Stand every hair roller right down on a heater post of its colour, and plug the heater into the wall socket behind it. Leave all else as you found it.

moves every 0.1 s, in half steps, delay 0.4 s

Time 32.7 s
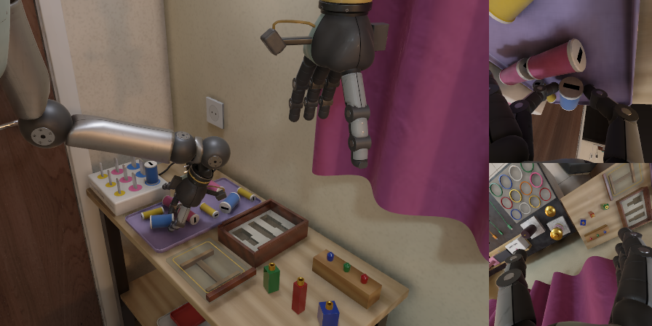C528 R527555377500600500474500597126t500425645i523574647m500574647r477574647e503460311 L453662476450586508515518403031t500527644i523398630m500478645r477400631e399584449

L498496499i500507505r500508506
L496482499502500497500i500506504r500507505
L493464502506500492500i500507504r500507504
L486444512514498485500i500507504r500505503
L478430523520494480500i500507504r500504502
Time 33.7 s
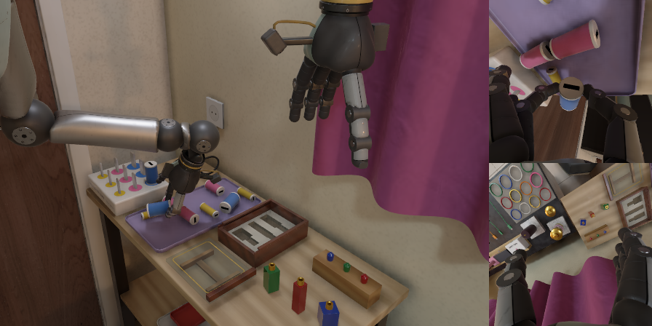C528 R527555377500600500474500597126t500425645i523574647m500574647r477574647e502460311 L449647481464591519522528407029t500525644i523416643m500479646r477415642e382582452

L458448559524490458500
L460450557524490455500
L460454557523490452500
L462458557523490450500e407422500
L466464559521492446500e417430480
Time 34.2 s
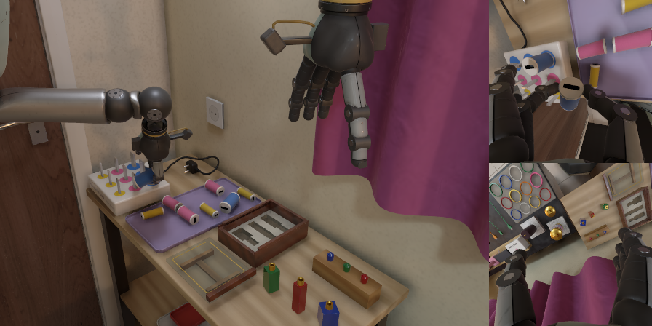C528 R527555378500600500474500597126t500425645i523574647m500574647r477574647e503460311 L438632498494592539543538418029t500525644i523420644m500479646r477418644e353571456

L465474564519494442500e431442458
L463488562517494440500e448458449
L465508556514496441500e472480451
L468526549512498444500e493502460
L476538532509498454500e509518472
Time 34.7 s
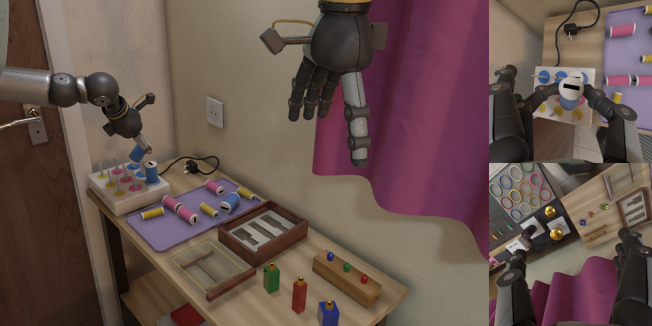C528 R527555378500600500474500597126t500425645i523574647m500574647r477574647e503460311 L430622513528578556564528428029t500525644i523420644m500479646r477418644e329553451

L488540513504500468500e516524482
L496524502502500484500e512518491
Le505508496
hold
hold
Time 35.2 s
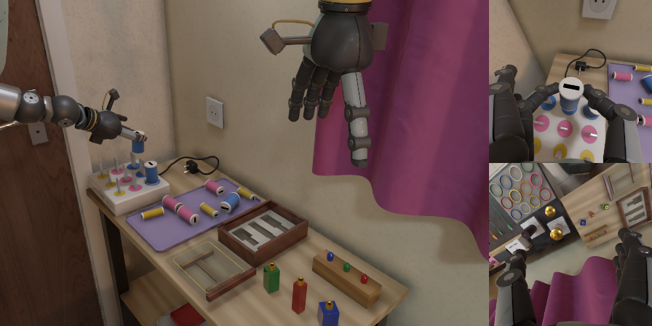C528 R527555378500600500474500597126t500425645i523574647m500574647r477574647e503460311 L423627526558551564573502432029t500525644i523420644m500479646r477418644e327553442

hold
hold
L500498497
hold
hold
hold
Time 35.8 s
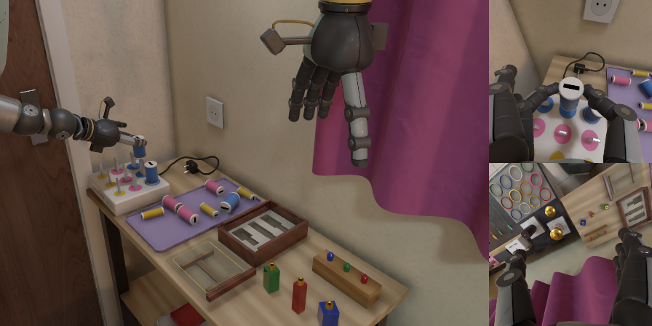C528 R527555378500600500474500597126t500425645i523574647m500574647r477574647e503460311 L423629526560548564573499432029t500525644i523420644m500479646r477418644e328554442

L500500497501502498500
L501504498
L500506500501502498500
L500506500501502498500
L498508499
L500508497
L500508497
L498508499
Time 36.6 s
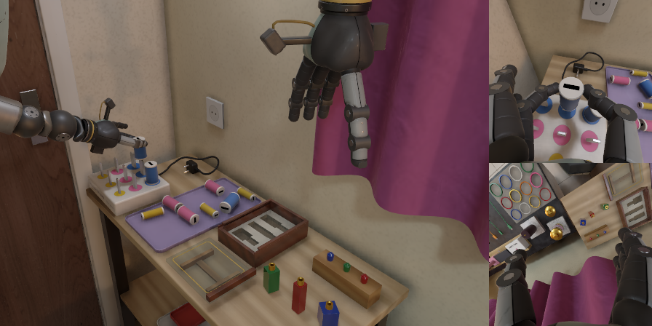C528 R527555378500600500474500597126t500425645i523574647m500574647r477574647e503460311 L423630526561547563572499431029t500525644i523420644m500479646r477418644e329555442

L497508498
L498508496
L500508497499500502500
L501508498495500506500
L501508498490502510500
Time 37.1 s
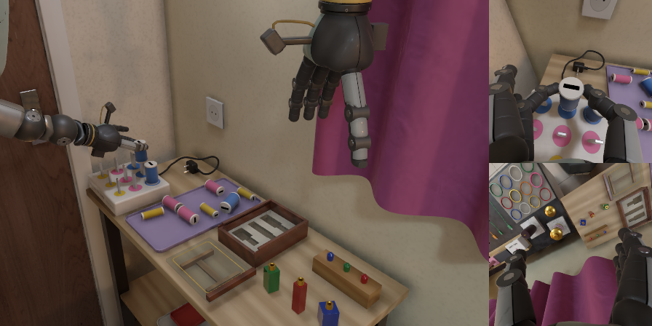C528 R527555378500600500474500597126t500425645i523574647m500574647r477574647e503460311 L423633526561547563572499431029t500525644i523420644m500479646r477418644e330556442

L500506500487500510500
L498506499486500512500
L500506497485500514500
L500506497488500513500
L500506497488500513500
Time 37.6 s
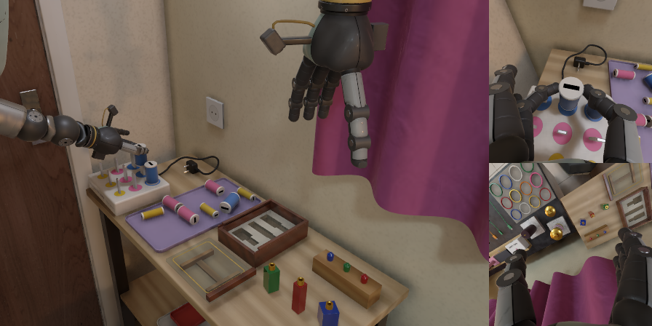C528 R527555378500600500474500597126t500425645i523574647m500574647r477574647e503460311 L423636526559553561572499430029t500525644i523420644m500479646r477418644e330555445

L501506498486500512500
L501508498485500514500
L500508497485500514500e506490539
L500506497488500513500e506490539
L498506499488500513500
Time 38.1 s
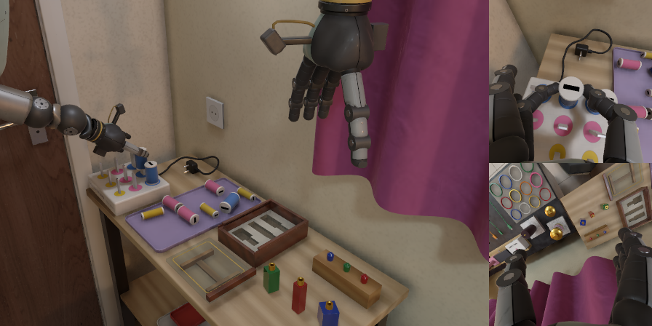C528 R527555378500600500474500597126t500425645i523574647m500574647r477574647e503460311 L424639527551568552572499431029t500525644i523420644m500478646r477418644e330553452

L500506500486500512500e515504524
L500506500486500512500e518512513
L498506499490500510500
L498508499495500506500e515514504
L498510499498500503500
